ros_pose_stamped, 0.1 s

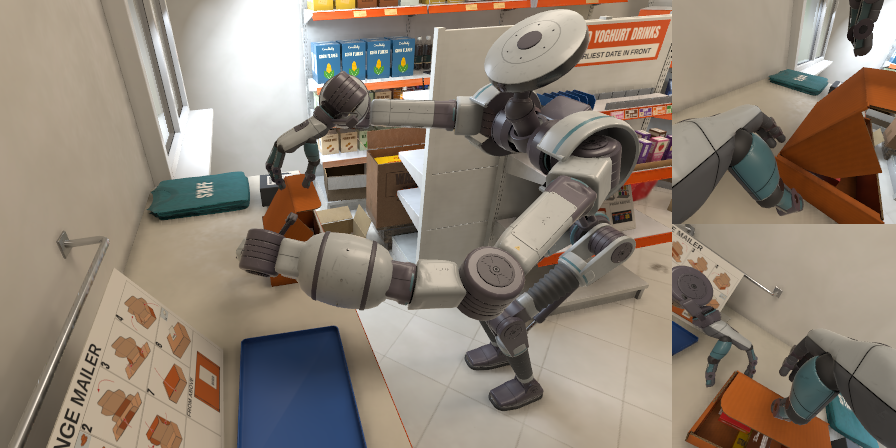R 818 25 1055, 13 -1 -99, 99 -1 13, 42, tips 21 27 154, 29 89 155, 6 89 155. L 899 119 872, -42 -42 -81, -71 71 0, 92, tips 21 -2 153, 30 -114 155, 6 -114 154. Base. Camera 916 999 1509, -18 -84 -52, -97 23 -3
right_pose: {position: {x: 0.8178, y: 0.0250, z: 1.0545}, orientation: {x: 0.711, y: 0.700, z: 0.044, w: 0.051}}
right_gripper: {position: 0.0420}
right_thumb: {thumb_x: 0.0212, thumb_y: 0.0268, thumb_z: 0.1536}
right_index: {index_x: 0.0294, index_y: 0.0892, index_z: 0.1548}
right_middle: {middle_x: 0.0057, middle_y: 0.0893, middle_z: 0.1545}
left_pose: {position: {x: 0.8991, y: 0.1191, z: 0.8715}, orientation: {x: 0.365, y: -0.878, z: 0.118, w: 0.286}}
left_gripper: {position: 0.0918}
left_thumb: {thumb_x: 0.0211, thumb_y: -0.0017, thumb_z: 0.1533}
left_index: {index_x: 0.0297, index_y: -0.1136, index_z: 0.1549}
left_middle: {middle_x: 0.0056, middle_y: -0.1140, middle_z: 0.1545}
base: {forward: 0.0000, left: 0.0000, turn_left: 0.000}

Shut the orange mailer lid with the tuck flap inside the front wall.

right_pose: {position: {x: 0.8186, y: 0.0241, z: 1.0542}, orientation: {x: 0.710, y: 0.700, z: 0.046, w: 0.050}}
right_gripper: {position: 0.0418}
right_thumb: {thumb_x: 0.0214, thumb_y: 0.0268, thumb_z: 0.1535}
left_pose: {position: {x: 0.8999, y: 0.1177, z: 0.8715}, orientation: {x: 0.367, y: -0.878, z: 0.118, w: 0.284}}
left_gripper: {position: 0.0919}
left_thumb: {thumb_x: 0.0212, thumb_y: -0.0015, thumb_z: 0.1533}
left_index: {index_x: 0.0296, index_y: -0.1130, index_z: 0.1548}
left_middle: {middle_x: 0.0057, middle_y: -0.1137, middle_z: 0.1545}
base: {forward: 0.0001, left: -0.0001, turn_left: -0.001}
